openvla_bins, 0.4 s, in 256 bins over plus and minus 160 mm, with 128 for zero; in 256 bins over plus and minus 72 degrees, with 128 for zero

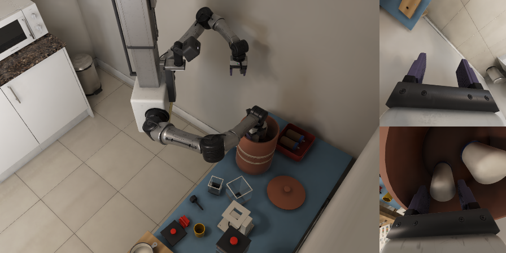R 349 48 1768, 5 62 78, 88 -40 26, 58. L 277 -313 1895, 5 63 78, -99 -4 10, 64. Base. Camera 2432, -5 -62 -78

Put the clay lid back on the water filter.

146 111 76 127 125 116 159 128 128 128 128 128 128 173 128 128 128
